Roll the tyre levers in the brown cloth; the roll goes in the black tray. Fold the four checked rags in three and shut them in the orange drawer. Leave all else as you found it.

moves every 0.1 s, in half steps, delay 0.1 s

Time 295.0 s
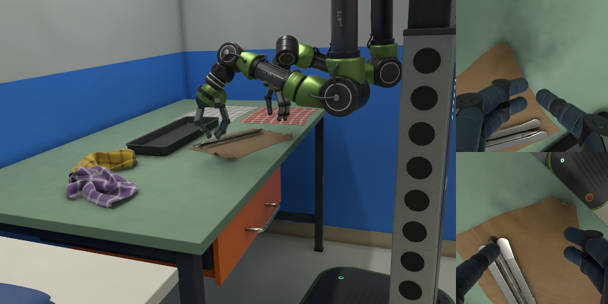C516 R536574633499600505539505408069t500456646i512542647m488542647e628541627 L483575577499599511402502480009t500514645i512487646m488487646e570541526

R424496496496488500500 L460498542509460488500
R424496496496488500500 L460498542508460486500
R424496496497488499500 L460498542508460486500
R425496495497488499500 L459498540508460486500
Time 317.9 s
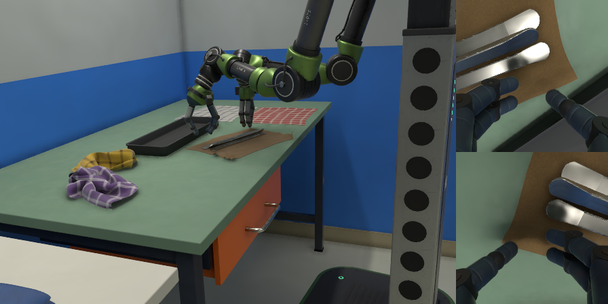C516 R515586661500600500467500405030t500476646i512523647m488523646e594538630 L472581615500600500407500463029t500524645i512477647m488477646e544536555

R502518499 L473538478500476500500
R502520499 L486538488
R502518499 L497532495
R503512501 L501524497
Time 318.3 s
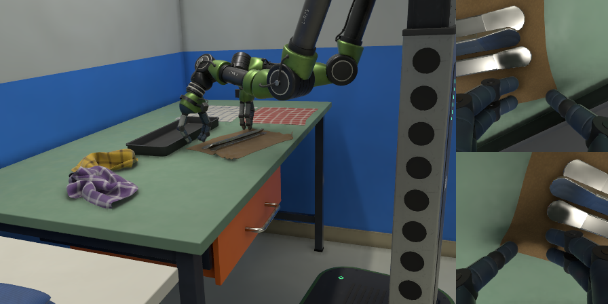C516 R514589661500600500467500405030t500476646i512523647m488523646e594538630 L467588611501600500414501449029t500524645i512477647m488477646e541535556

hold
R502502499
hold
hold
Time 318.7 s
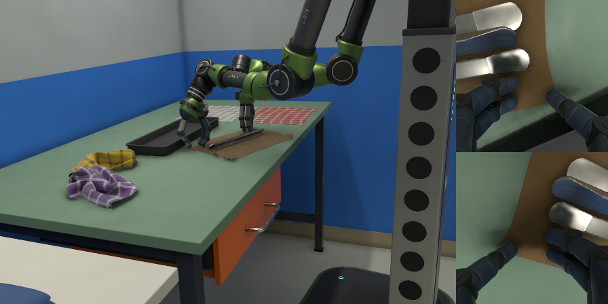C516 R515591661500600500467500405030t500476646i512523647m488523646e594538630 L467590610500600500414500449029t500524645i512477647m488477646e541535556

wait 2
R502500499 L502502499
R502504499
R502506499 L502504499
R502508499
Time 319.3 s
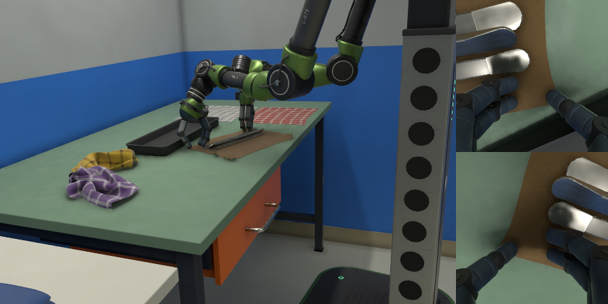C516 R515591661500600500467500405030t500476645i512523647m488523646e594538630 L467591610500600500414500449029t500524645i512477647m488477646e541535556

L502504499
Lt500501500
R502506499
L502504499
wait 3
L502498499
Lt500501501
Ri500499500 L503498501
Rm500501501 L502498503
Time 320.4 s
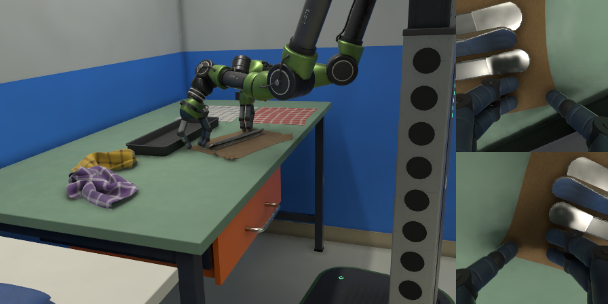C516 R514591661500600500467500406030t500476645i512523646m488523646e594538630 L467591610500600500414500449030t500524646i512477646m488477646e541535556

L503498505
L504500507
Rt500499501 L503504505
L502506503
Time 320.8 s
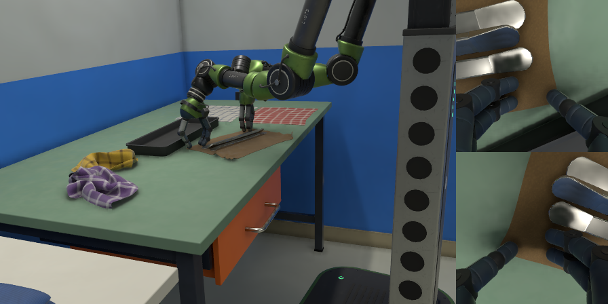C516 R514591661499600500467500405029t500476645i512523646m488523647e594538630 L467591611500600500414500449030t500525646i512477647m488477646e541535556

hold
Ri500501500
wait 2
Rm500502500 Lt500500499
hold
R502506499
L502504499
Lt500500501m500499501
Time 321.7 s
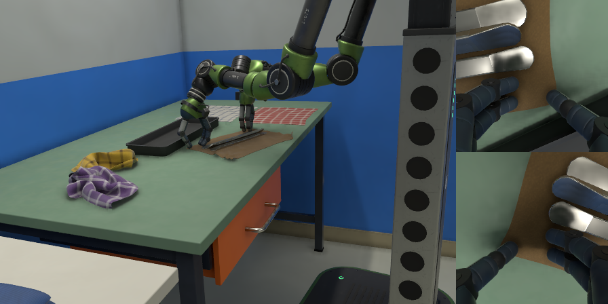C516 R514591661500600500467500406030t500476646i512523646m488524647e594538630 L467591612500600500414500449030t500524645i512478646m488478646e540535557

Lt500499500i500501500m500501500
Lt500495499i500504499m500504499
Li500505499
L502504499i500503499
Rm500500501 Lt500499500i500502500m500501500
Rm500500501 Lt500501501i500501501
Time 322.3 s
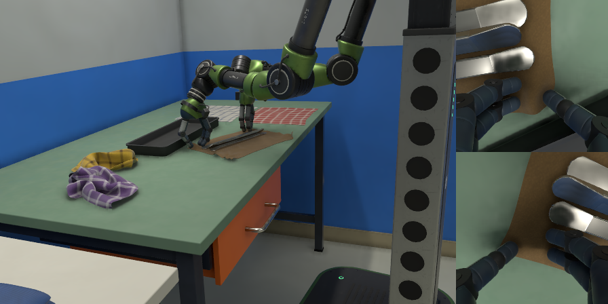C516 R514591661499600500467500406030t500476646i512523646m488523647e594538630 L467591612500600500414500449022t500520644i512481646m488481646e540535557

Rt500500501i500499500m500499500 Li500500501m500500501
Rt500505500i500495500m500494500 Lt500497500i500503500m500503500
Lt500492497i500508498m500507498
R502506499t500506500i500495500m500494500 L501506497t500488496i500511497m500511497
Rt500505500i500495500m500494500 Lt500489496i500510497
Rt500505500i500495500m500494500 Li500509498m500507499
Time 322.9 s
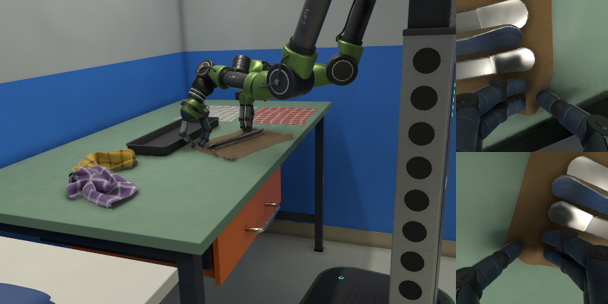C516 R514591661499600500467500405020t500482646i512518647m488519647e594538630 L468591612500600500414501449006t500511641i512487645m488488644e540535557

Rt500505500i500495500m500497499 Lt500495499i500508498m500505499
Rt500505500i500495500m500499499 Li500508498m500505499
Rt500505500i500495500 L499504498t500497500m500505499
Rt500504500i500495500 Lt500496499i500506499m500505499
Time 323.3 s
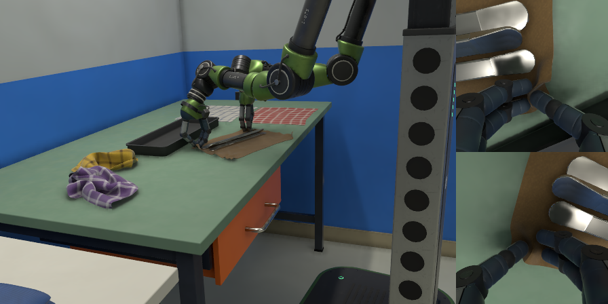C516 R514591661499600500467500405010t500488645i512513647m488517647e594538630 L467592612500600500414501449000t500507641i512491644m488492644e540535556

Rt500504500i500494500 L502504499m500505499
Rt500504500 Lt500495498i500507498m500506498
Rt500504500i500499499
Rt500504500 Lt500494498
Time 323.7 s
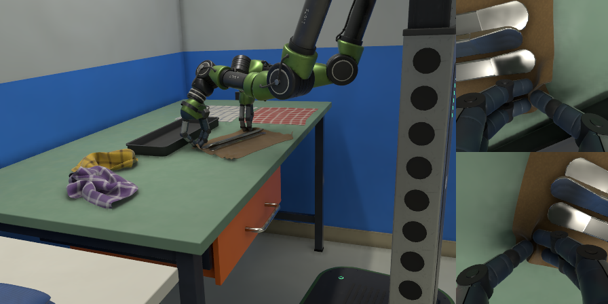C516 R514591661499600500467499405003t500493645i512510647m488517646e594538630 L468591612500600500414500449000t500507641i512492644m488493644e540535557

R503508501t500504500
Rt500504501
R503506498t500503499i500495499m500495499 Li500507498m500506498
Rt500508495i500490497m500490497 L499504498
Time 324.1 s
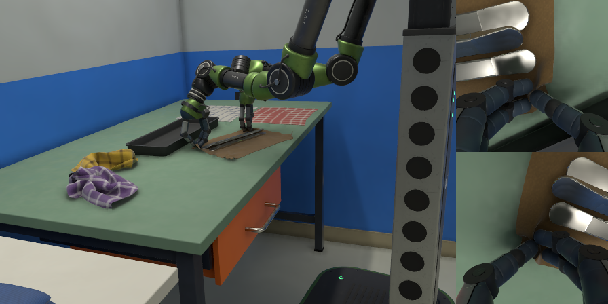C516 R514591661499600500467500405000t500498645i512511646m488517646e594538630 L468591612500600500414500449000t500506641i512492644m488493644e540535557

Rt500512493i500486495m500487496
hold
Rt500511494 L501504497t500494498
hold
R505508501 Lm500507498
Li500508497
Lt500494497
R503506501 L501504497t500493497
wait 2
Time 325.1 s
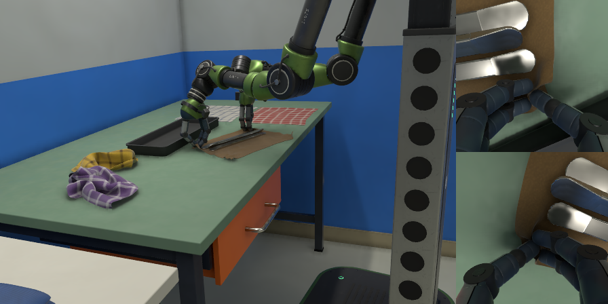C516 R514591661499600499467499405000t500499644i512509646m488513645e594538630 L467591612500600500414501449000t500506642i512492645m488493645e540535557

hold
R505508501
hold
R505506501
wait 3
L501502497
R504504500 L501500497
R504500500 L501498497
R506496499 L502494496
R508490498 L504488495m500508497
R508484498 L504482495
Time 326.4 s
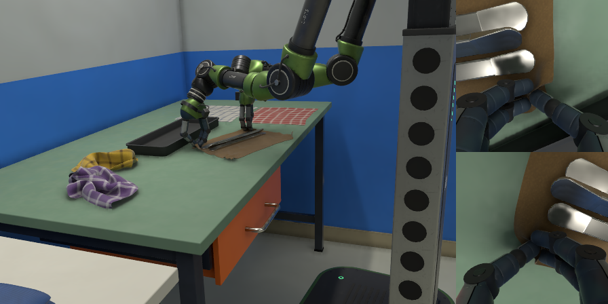C516 R515591661500600499467499405000t500500644i512507646m488513645e594538630 L468591611501600500414501449000t500506642i512493645m488492645e541535556

R507480496 L504478495i500508497
R505480497 L504478495
R505480497 L504478495
R505480497 L504480495
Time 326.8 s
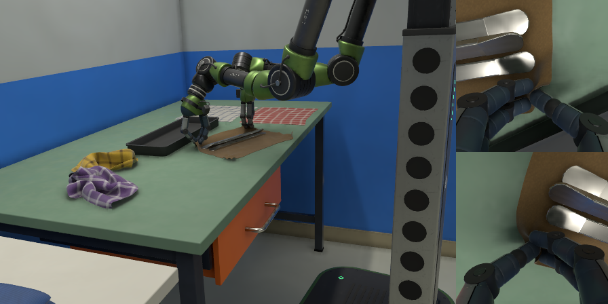C516 R515588660500600500467499405000t500500643i512506645m488513645e595538629 L468588611500600500414500449000t500506642i512493645m488493645e541535556

R505482497 L502480496
R505484497 L502484496
R503488498 L502488499
R503492498 L502492499
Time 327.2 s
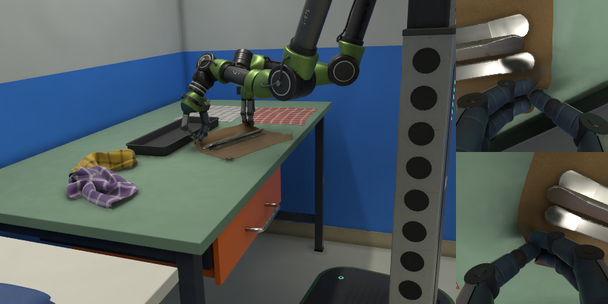C516 R516585660500600500467499405000t500500643i512506645m488513645e595538629 L468585610500600500414500449000t500506642i512493645m488493645e542535555

L502494499
hold
R502498499
hold
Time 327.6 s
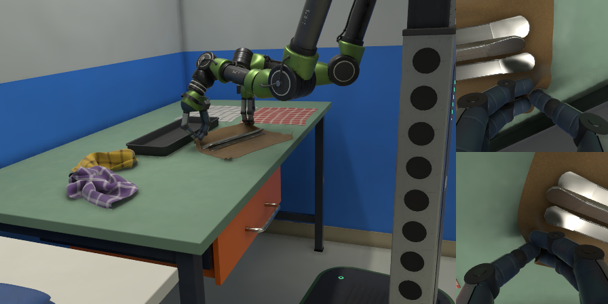C516 R516585660500600500467500405000t500500643i512506645m488513645e595538629 L469585610500600500414500449000t500506642i512493645m488493645e542535555

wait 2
R502498499
R503498498 L502496496
R505496497 L504494495500502500500
R508494493500498500500 L506494494
R509492492500496500500 L508492493500504500500
R510492489 L510492489498504501500
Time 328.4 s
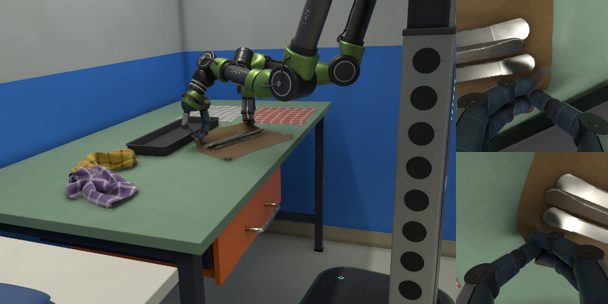C516 R517584659500600500468499405000t500500643i512506645m488513645e596538629 L469584610500600500414501450000t500506642i512493645m488493645e542536555

R512492488502496499500 L512490488499506503500
R512492488502496499500 L512490488
R513492490502494499500 L512490488500506500500
R513492490500494500500 L512490488
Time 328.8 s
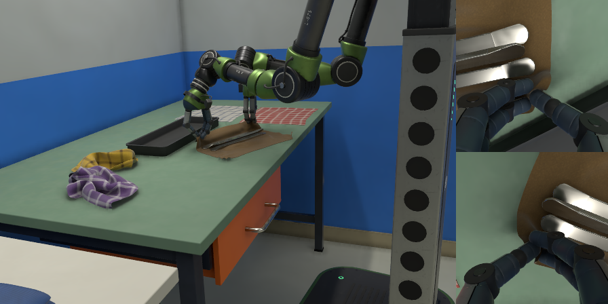C516 R518583657500600500470500405000t500500643i512506645m488513645e597539629 L471583608499600500412499452000t500506642i512493645m488493645e544537553

R513494487 L512494488500506500500
R513494487500496500500 L513494487
R515496486500496500500 L513496487500506500500
R515496486500494500500 L513494487
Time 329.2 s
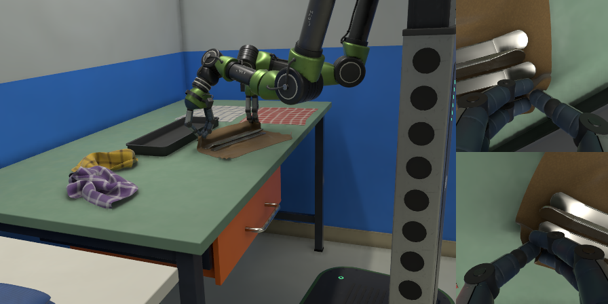C516 R520582656500600500473500404000t500500643i512506645m488513645e600539628 L472582607500600500411500455000t500506642i512493645m488493645e546537551

R513496487500494500500 L512496486500506500500
R513496487500494500500 L512498486
R513498487 L513498487500506500500
R513498487500496500500 L512498488
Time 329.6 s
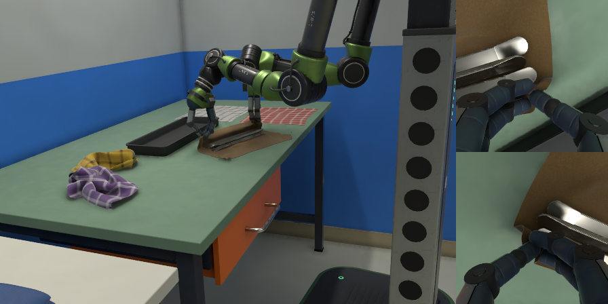C516 R522582654500600500476500403000t500500643i512506645m488513645e602540627 L474582605500600500410500457000t500506642i512493645m488493645e548538549

R512498488500496500500 L512498488500504500500
R511498491 L510498489
R509498492 L508498493500502500500
R507498496500498500500 L506496494500502500500
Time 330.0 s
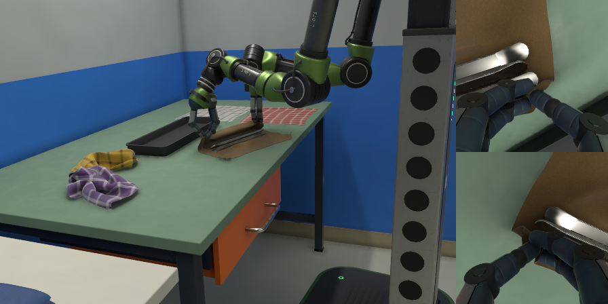C516 R524582652500600500478500402000t500500643i512506645m488512645e605540627 L476581603500600500409500459000t500506642i512493645m488493645e550539547

hold
L503498498
hold
hold
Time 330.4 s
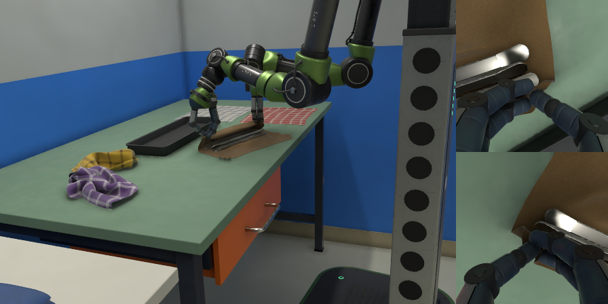C516 R524582652500600500479500402000t500500643i512506645m488512645e605541627 L476581603500600500408500460000t500506642i512493645m488493645e550539546

R502498499 L502498499
R503496498 L502496499
R503494498 L502494499
R503492498500498500500 L502492496500502500500
R503488498 L502490496
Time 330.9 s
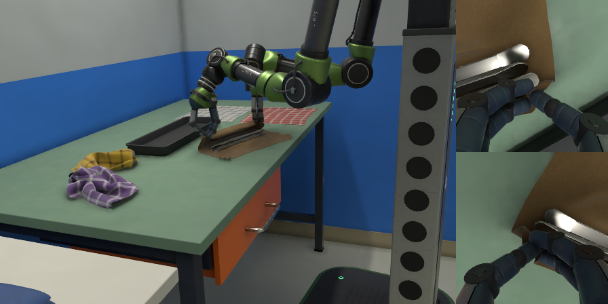C516 R524581652500600500479500402000t500500643i512506645m488512645e605541627 L476581603500600500408500460000t500506642i512493645m488493645e550539546

R503486498500496500500 L504488495500504500500
R502484496 L505486497
R502486499500496500500 L505486497500504500500
R502486499 L503486498
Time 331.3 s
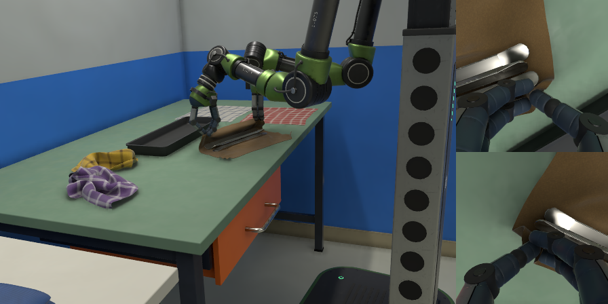C516 R524579651500600500481500402000t500500643i512506645m488512645e605541627 L477579602500600500408500462000t500506642i512493645m488493645e550539546

R502488499 L502488496
R502490499500498500500 L502492496498502501500
hold
R502496499 L502496499
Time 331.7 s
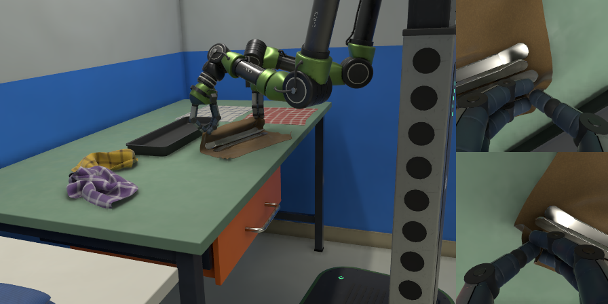C516 R524578651500600500482500402000t500500643i512506645m488512645e605541627 L477578602500600500407500463000t500506642i512493645m488493645e550539546

hold
hold
hold
R503498498
R503496498 L502496499
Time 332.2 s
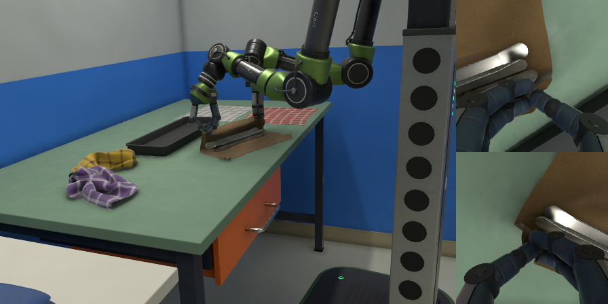C516 R524577651500600500482500402000t500500643i512506645m488512645e605541627 L477578602500600499407499463000t500506642i512493645m488493645e550539546

R503494498500498500500 L503494498500502500500
R503490498 L502490496
R504488495500496500500 L504488495500504500500
R504484495500496500500 L506486494
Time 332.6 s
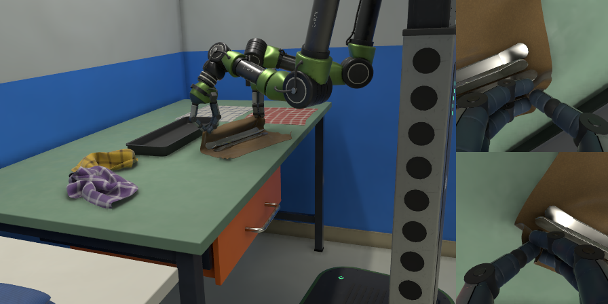C516 R525577651500600500483500401000t500500643i512506645m488512645e605541627 L477577602500600499407500464000t500506642i512493645m488493645e550539546

R506484494500496500500 L508486493500504500500
R508484493500496500500 L509486492500506500500
R511488491500496500500 L510488489
R513490490500496500500 L512490488500504500500
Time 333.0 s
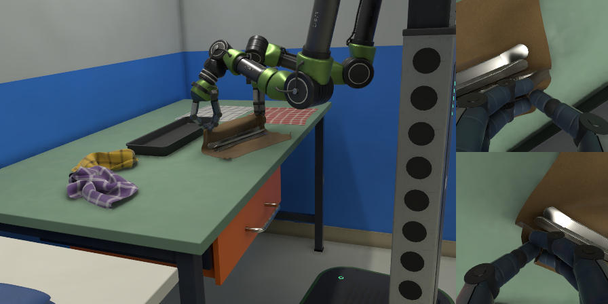C516 R525574650500600500485500401000t500500643i512506645m488512645e606541626 L478575601500600500406500466000t500506642i512493645m488493645e551540545

R513492487500496500500 L512492488500504500500
R512494488500496500500 L512494488
R512494488500496500500 L512494488500504500500
R511496491 L510496489
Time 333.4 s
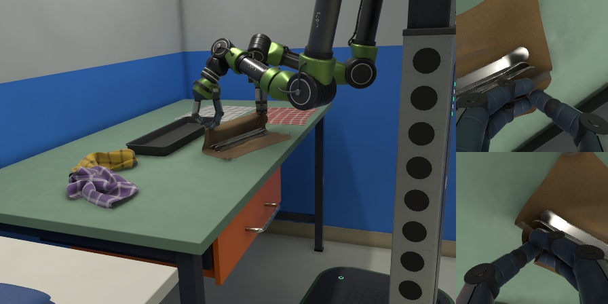C516 R527573649500600500488500401000t500500643i512506645m488512645e608541626 L480574599500600500405500468000t500506642i512493645m488493645e553540543

R508496493500498500500 L508496493
hold
R503496498
L503498498
hold
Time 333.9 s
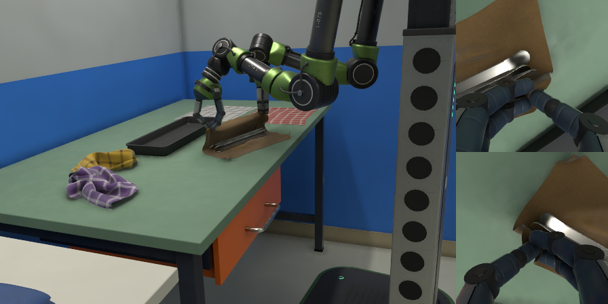C516 R528573648500600500489500401000t500500643i512506645m488512645e609541626 L481574598500600500405500469000t500506642i512493645m488493645e554540542

hold
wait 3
R503500498501500502500 L501498497501500502500
R503500498504502502500 L502500496504500502500
R506502494506504506500 L506500494507498508500
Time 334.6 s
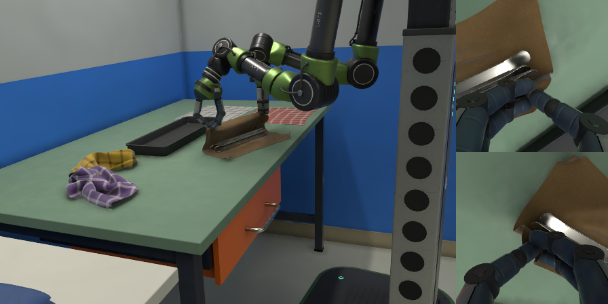C516 R528573648500600500489500401000t500500643i512506645m488512645e609541626 L481574598500600500405500469000t500506642i512493645m488493645e554540542

R508502493509506511500 L508502493511496510500
R511506491513508513500 L509504492513492513500
R513508490515512517500 L512506488516490516500
R515510489517512520500 L512508486520490518500
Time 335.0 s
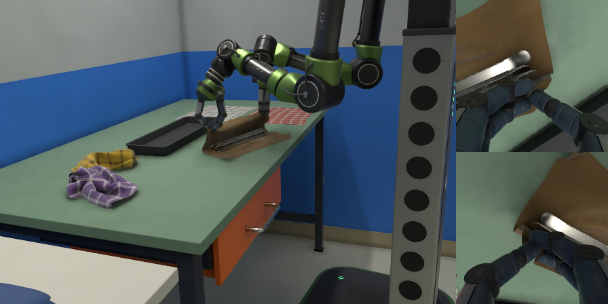C516 R529574647495600506485505401000t500500643i512506645m488512645e612541626 L482574597494600505406496467000t500506642i512493645m488493645e557541539

R515510489518514522500 L512510486520490518500
R513510487518514522500 L512510486520490518500
R513510487518514522500 L513510487520488518500
R513512487518514522500 L513510487523488519500
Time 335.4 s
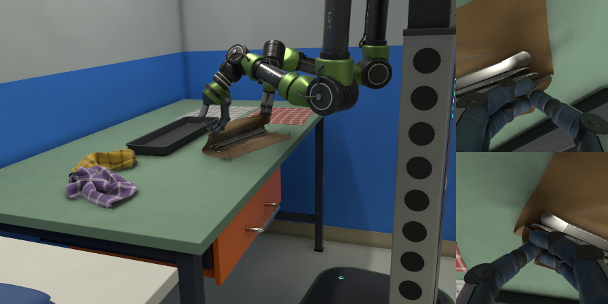C516 R531576645482597517475513404000t500500643i512506645m488512645e621542625 L484576595482597517409490459000t500506642i512493645m488493645e565542529

R515514489518512522500 L513512487523490519500t500492497
R515518489516512523500 L512516486523490519500
R515520489516512523500 L512518486522490517500
R515520489514512524500 L512520486522490517500i500509496m500509496
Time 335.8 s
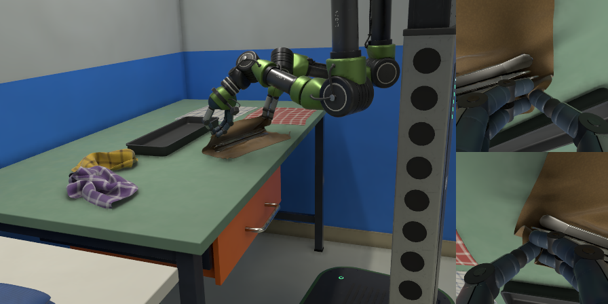C516 R532578644473592527468518407000t500500643i512506645m488513645e625542626 L485578594472592526412487453000t500506642i512493645m488492646e570541523

R515520489514510524500 L513520487523492515500
R513522490513510522500 L513520487523492515500
R513522490513510522500 L511520487523492515500
R513522490513510522500 L511520487521492516500
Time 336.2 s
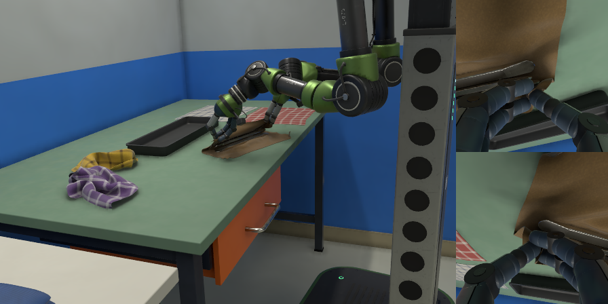C516 R534581642463585536460520411000t500500643i512506645m488513646e631541628 L487581592463586536416486448000t500506642i512493645m488492646e576540516

R513520490513510522500 L511520487521492516500
R513518490511508519500 L510518489519494512500
R510516494509506516500 L508514490516494511500
R510512497507504512500 L507512491511496507500
